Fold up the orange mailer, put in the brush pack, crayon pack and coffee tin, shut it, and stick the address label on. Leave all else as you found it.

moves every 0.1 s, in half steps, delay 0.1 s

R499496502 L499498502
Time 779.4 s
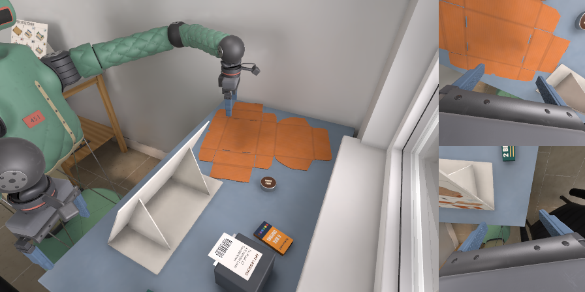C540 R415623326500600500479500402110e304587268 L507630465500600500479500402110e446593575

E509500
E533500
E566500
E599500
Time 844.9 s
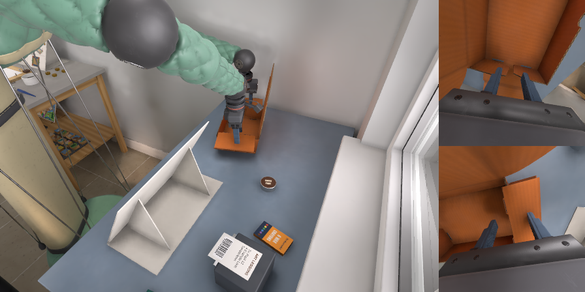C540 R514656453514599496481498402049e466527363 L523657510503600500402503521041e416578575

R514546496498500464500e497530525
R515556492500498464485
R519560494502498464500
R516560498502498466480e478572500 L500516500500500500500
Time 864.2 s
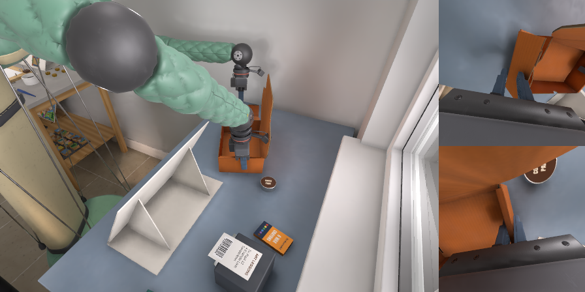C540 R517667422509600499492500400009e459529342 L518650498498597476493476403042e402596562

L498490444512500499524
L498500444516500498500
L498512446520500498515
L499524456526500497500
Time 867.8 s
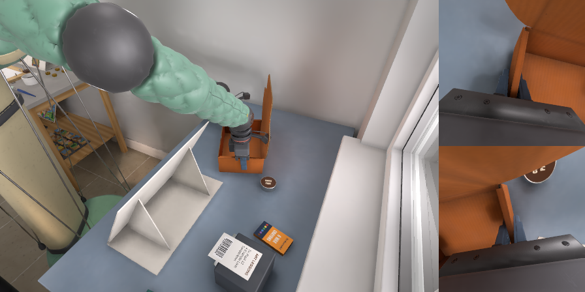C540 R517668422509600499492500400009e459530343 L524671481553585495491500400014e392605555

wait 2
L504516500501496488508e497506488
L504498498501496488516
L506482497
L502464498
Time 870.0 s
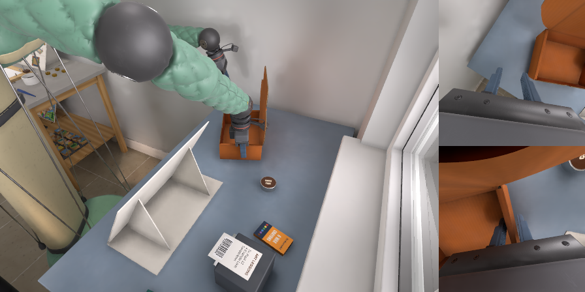C540 R518668440509600499492500400028e462532356 L506637523534594496489500401040e381587595

hold
hold
hold
hold
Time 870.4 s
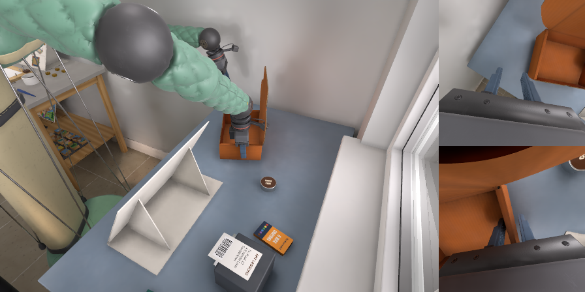C540 R518668440509600499492500400028e462532356 L506637523534594496489500401040e381587595

hold
L498498496
hold
hold
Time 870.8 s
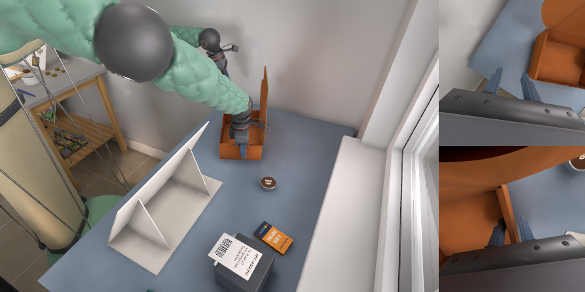C540 R518668440509600499492500400028e462532356 L506637523534594496489500401040e381587595

hold
R496468498
R492440499
R492428499e506464485
R491432493500500500511e507464487
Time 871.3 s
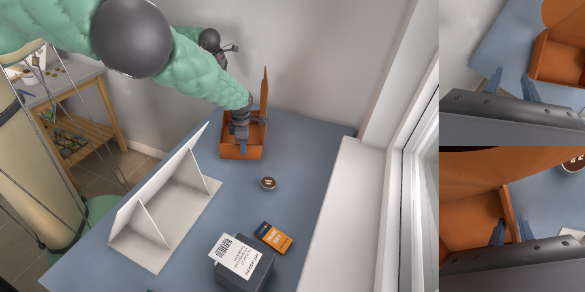C540 R517660440509600499492500400028e463525351 L506637523534594496489500401040e381587595

R501436458500504500500e498466466
R509442422500506502522e488466443
R516444406500506502500e480468434
R514446406500506502511e479472438
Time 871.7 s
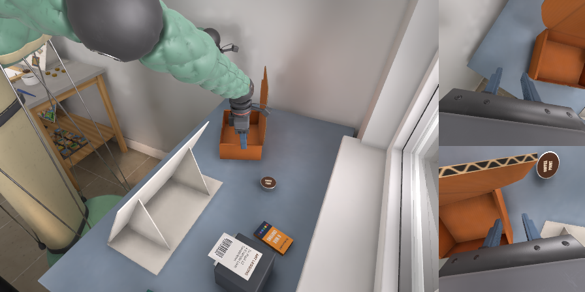C540 R518646428509600499489500401050e460515338 L506637523534594496489500401040e381587595

R514444406500506504500e477472440
R513444404500506504509e475474442
R507450403500506502500e471474441
R497462398500506502500e465480438
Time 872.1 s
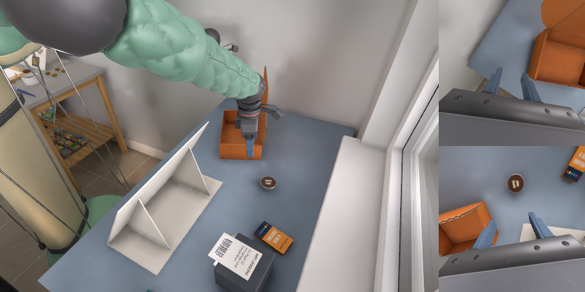C540 R521634408506600499484500401070e454507322 L506637523534594496489500401040e381587595

R476484398500506502500e461494438
R459504400500506502500e457500438
R449518403500506502500e455510443
R445520406500506502500e454510445
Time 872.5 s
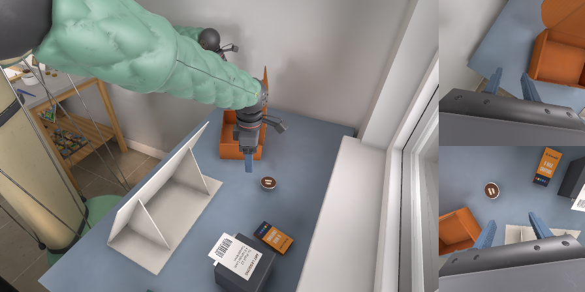C540 R516633386505600499480501402070e442504305 L506637523534594496489500401040e381587595

R443522408500506502500e454508449 L498498500
R445522408500508502500e452512451
R446520409500506502500e452508453
R443520406498506502500e448510453
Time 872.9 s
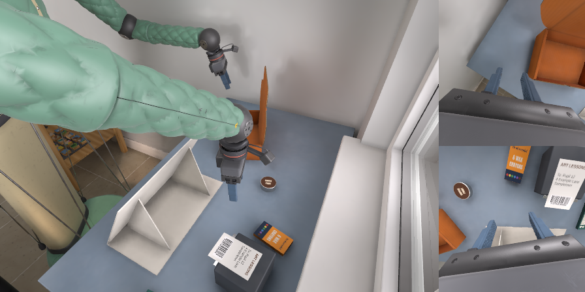C540 R504638365504600500475501403070e430505292 L506637523534594496489500401040e381587595

R446520410500506502500e434532449
R445522408500506502500
R443524404500506502500
R446520410500506500500
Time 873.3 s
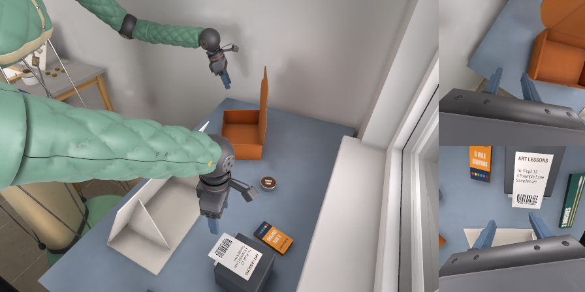C540 R491644342502600500470501405070e413508280 L505637522534594496489500401040e381587595

R445520407500508500500e452500469
R446520410500506502500
R448518411498506502500
R444520410498506502500
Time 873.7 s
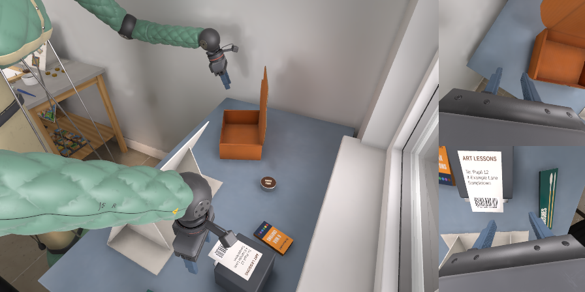C540 R480649323501600500466500406070e399507271 L506637523534594496489500401040e381587595

R446520410500506502500
R448522415500506502500
R468534449
R488548485e515534512
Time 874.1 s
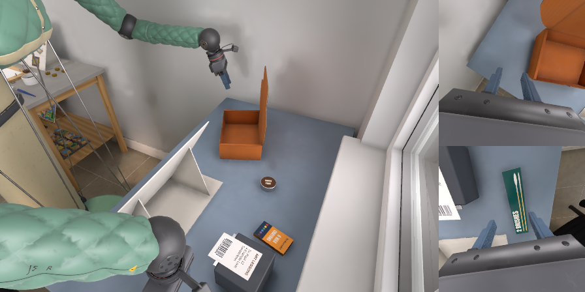C540 R469654304500600500462500408070e390509267 L505637523534594496489500401040e381587595

R500554504e530542521
R498552504e535534522
R500528502
R498506500
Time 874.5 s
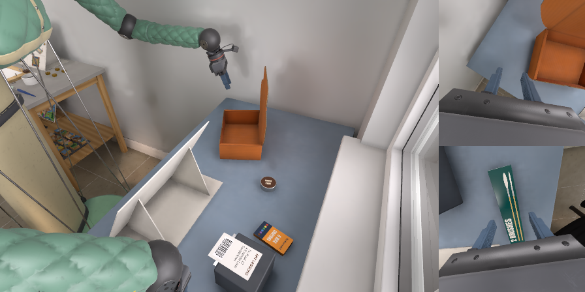C540 R469666304499600500462500408070e394515270 L506637523534594496489500401040e381587594

hold
hold
hold
hold
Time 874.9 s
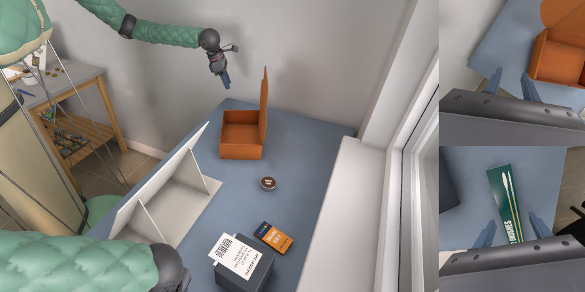C540 R469667303500600500462500408070e394515270 L505637523534594496489500401040e381587595

R500496504 L500500504
hold
R498494504 L498498504
hold
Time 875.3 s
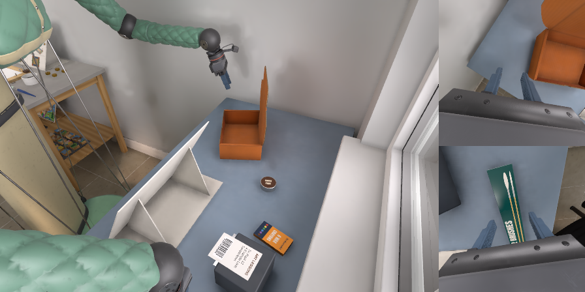C540 R469667304500600500462500408070e394515270 L506637523534594496489500401040e381587595

hold
hold
R498510502
R500524500
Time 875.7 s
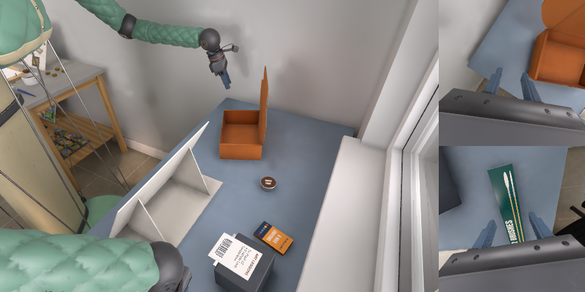C540 R469667304500600500462500408070e395515270 L506637523534594496489500401040e381587595

R500530500
R498526500
R498514502
hold
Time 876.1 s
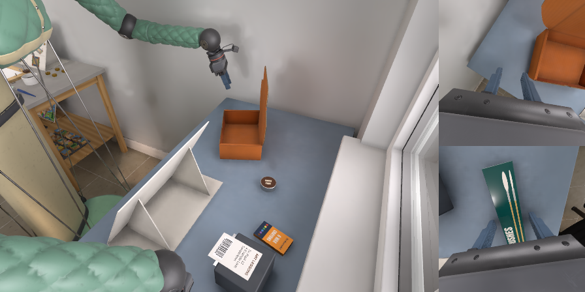C540 R470674304500600500462500408070e397519272 L506637523534594496489500401040e381587595

hold
R496496500502500500465
hold
R498496502
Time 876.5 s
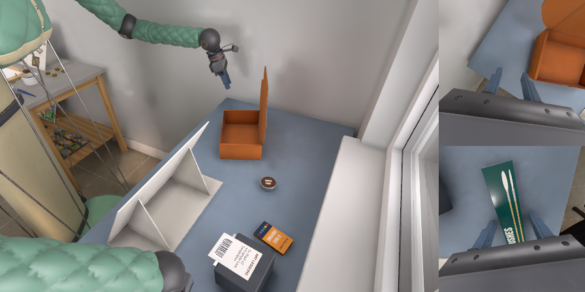C540 R469674304500600501462501408059e397519272 L506637523534594496489500401040e381587595

hold
hold
hold
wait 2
R498492500498500498490
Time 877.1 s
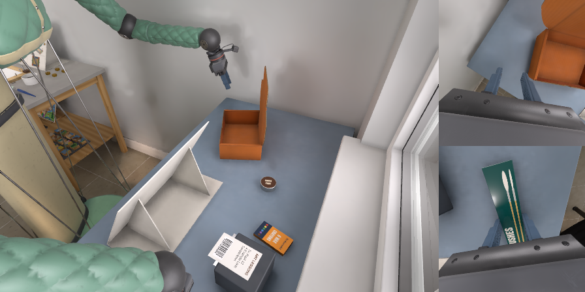C540 R469674304500600501462501408042e397519272 L506637523534594496489500401040e381587595

R498468500
R498438502500498500500e491474489
R498412502500490500500e480460482
R498394502500482500500e467456478
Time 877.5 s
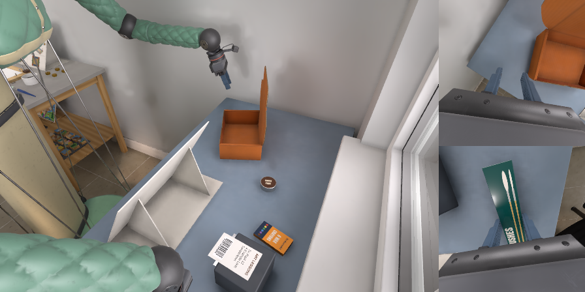C540 R470665304501600500463500407041e392512268 L506637523534594496489500401040e381587595

R496394500500480500500e461462478
R498390502500480500500e462462480
R498390502498478500500
R498392502498478500500
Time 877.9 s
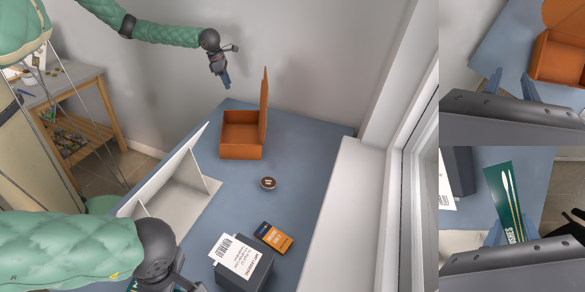C540 R470641304501600500478500402041e380503262 L506637523534594496489500401040e381587595

R498392500498478500500
R498392502500478500500
R498392504500478500500
R502396514498478500500
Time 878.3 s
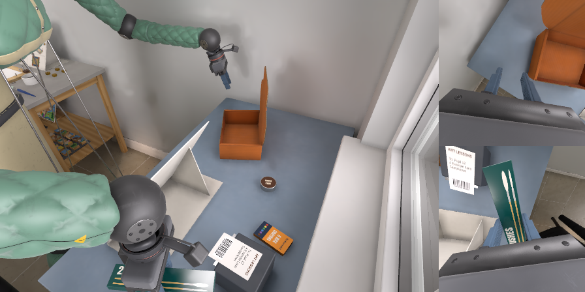C540 R470618304502600499495499400041e367497259 L506637523534594496489500401040e381587595

R505422546498476500500
R511450577498476500500e543494509
R515474597498476500500e568496517
R516490605500478500500e579500521
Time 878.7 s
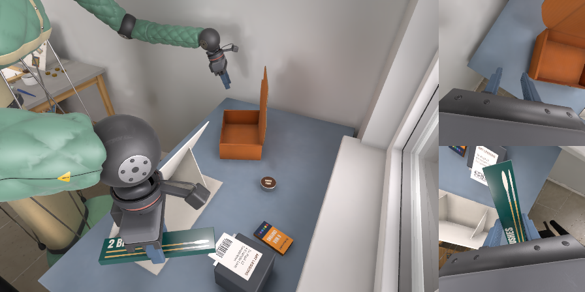C540 R471603316502600498514498401041e372495260 L506637523534594496489500401040e381587595

R514498605500478500500e579504523
R512496605500478500500e584508529
R512496605500478498500e586508533
R512496605500478498500e591506538
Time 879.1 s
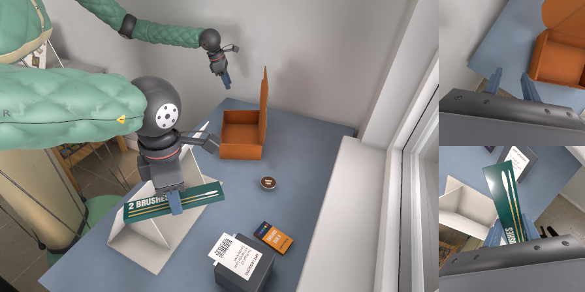C540 R475603339502600498530497405041e388496265 L506637523534594496489500401040e381587595

R514496607500478500500e597502543
R514496609500478500500
R514496605500480498500
R514496605498480498500
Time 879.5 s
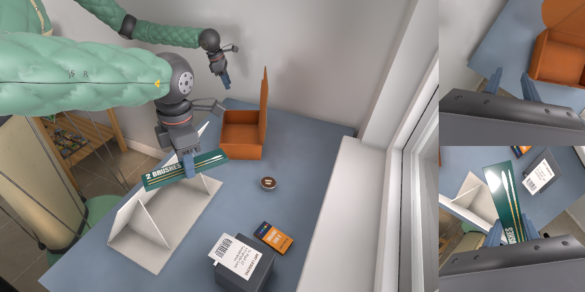C540 R479603365504600498547496412041e406497274 L506637523534594496489500401040e381588595

R514496605498478498500e594510562
R514496605500478500500e592506566
R512496607500478500500e590506570
R512498605500478498500e587508575
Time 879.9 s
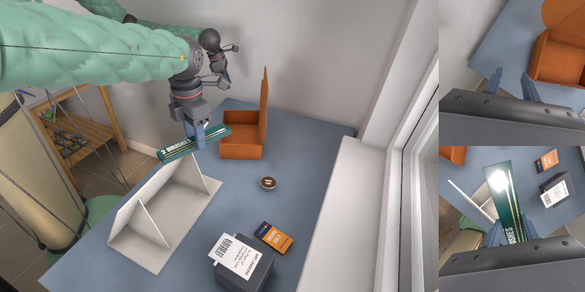C540 R482603385504600498560496420041e425498287 L506637523534594496489500401040e381587595

R514496605500478498500e583510579
R514496607500478498500e582508583
R514498607500478498500
R514496603500480500500
